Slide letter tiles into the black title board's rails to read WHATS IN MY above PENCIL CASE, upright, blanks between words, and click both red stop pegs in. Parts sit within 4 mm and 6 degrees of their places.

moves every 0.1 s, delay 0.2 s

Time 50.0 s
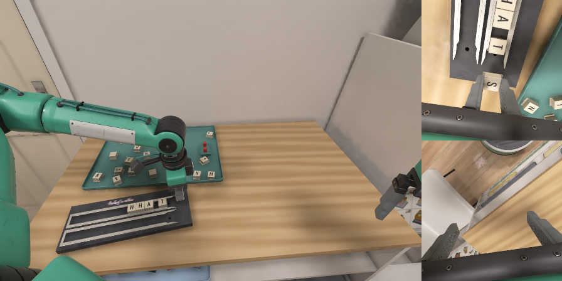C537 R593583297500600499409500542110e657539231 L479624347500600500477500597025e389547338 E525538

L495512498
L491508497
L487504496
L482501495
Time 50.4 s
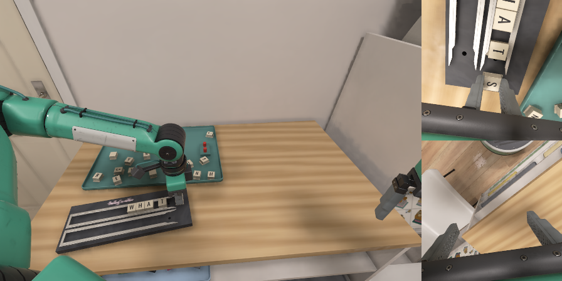C537 R593583297500600499409500542110e657539230 L478630346500600500477500597025e388549338 E525538

L478501495
L476500494
L479499495
L487499497
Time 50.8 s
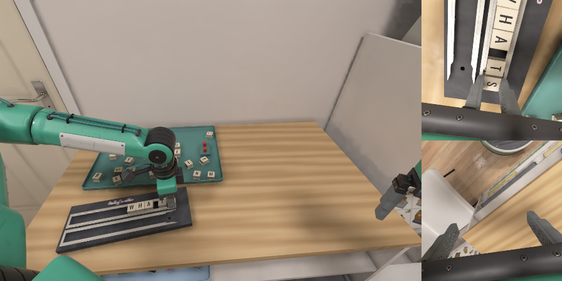C537 R593583297500600499409500542110e657539231 L470630345500600500477500597025e380551331 E525538

hold
hold
hold
L500499499500500500510
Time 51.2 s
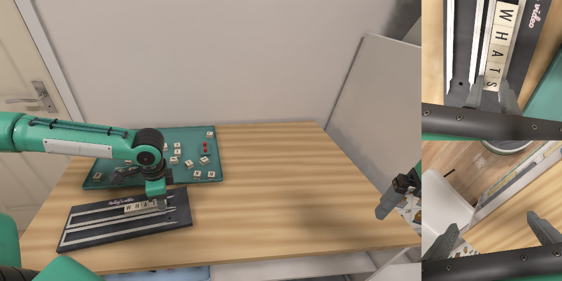C537 R593583297500600499409500542110e657539231 L466630344500600500477500597025e377552329 E525538

L500499499500500500507
hold
hold
L500498499
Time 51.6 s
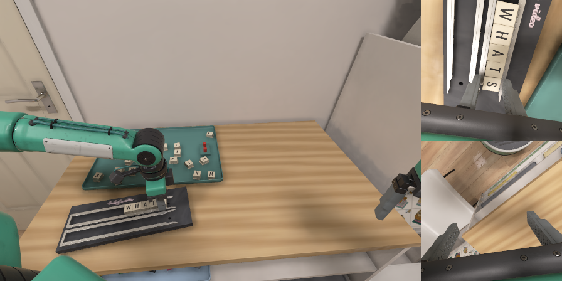C537 R593583297500600499409500542110e657539231 L466630344500600500477500597032e377552329 E525538

L500492499
L499484500
L495478508e496492495
L491477519500498500500
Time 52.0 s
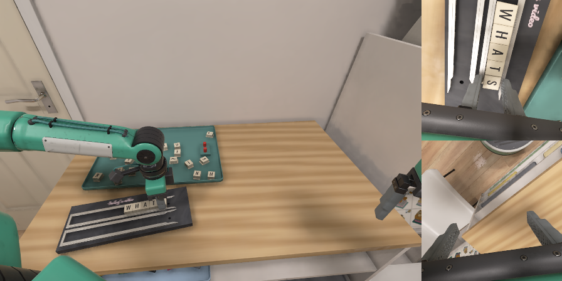C537 R593583297500600499409500542110e657539231 L466626344500600500478500597032e377552328 E525538

L484486536500496500500
L477496550500495500500
L473501557500494500500
L474502555500494500500
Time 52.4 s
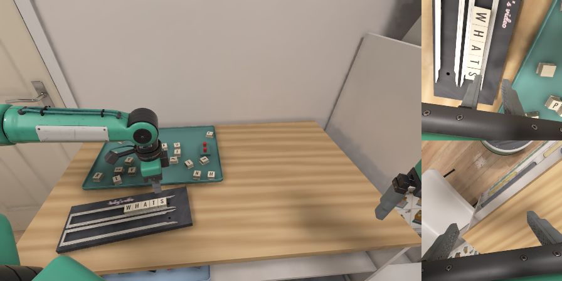C537 R593583297500600499409500542110e657539231 L460621358500600500473500596032e374551325 E525538

L480502543501495500500
L487501529501497501500
L493500514
hold
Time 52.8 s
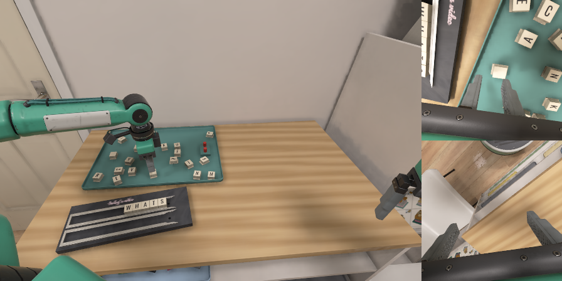C537 R593583297500600499409500542110e657539230 L451622376500600500466501594032e375551325 E525538

hold
hold
hold
L501506499e503497503
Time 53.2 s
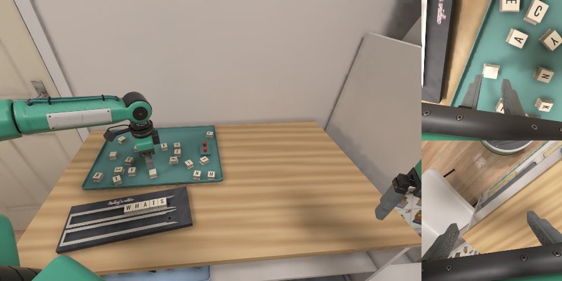C537 R593583297500600499409500542110e657539231 L450622378500600500466500594032e375551326 E525538

L501513498
L501520498
L500522499
L500518499
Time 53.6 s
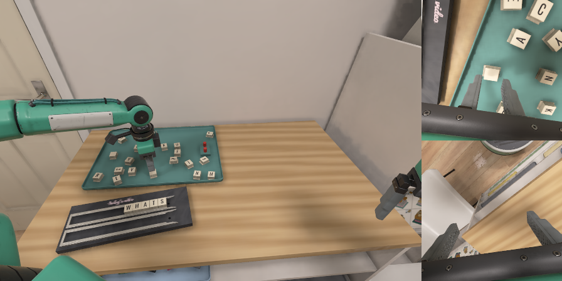C537 R593583297500600499409500542110e657539231 L450627377500600500466500594032e376551327 E525538

L500512499
L500505499
hold
hold
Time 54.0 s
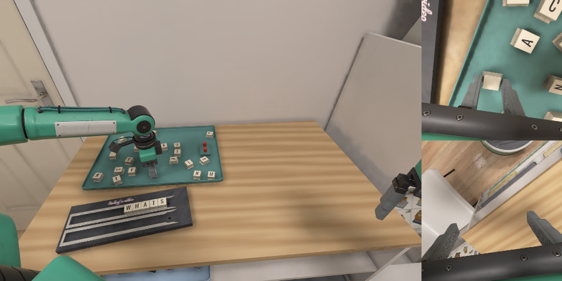C537 R593583297500600499409500542110e657539230 L450633377500600500466500594032e377553328 E525538

L500499499500499499468
hold
L500499499500500500500
hold
L500497499
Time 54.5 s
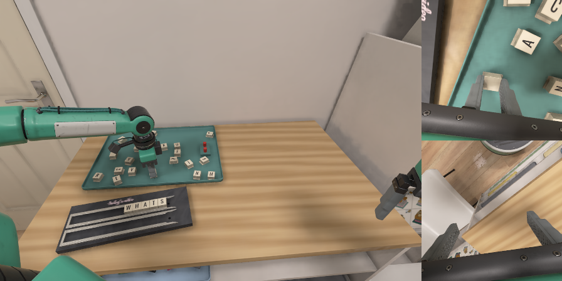C537 R593583297500600499409500542110e657539230 L450633377501600500466500594025e376553327 E525538

L500488499
L501477497
L506471492
L513472485500502500500
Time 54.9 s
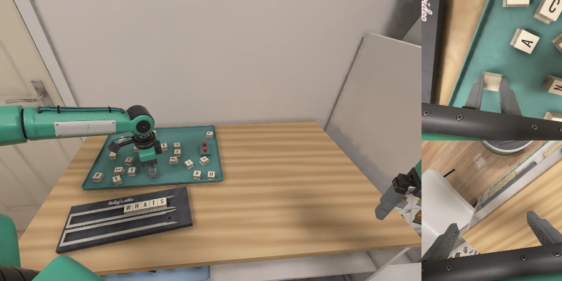C537 R593583297500600499409500542110e657539230 L450631377500600500466500594025e376552326 E525538

L523482474500503500500e507492506
L532492466500504500500e512491511
L536498461500504500500e517491515
L537500460500505500500
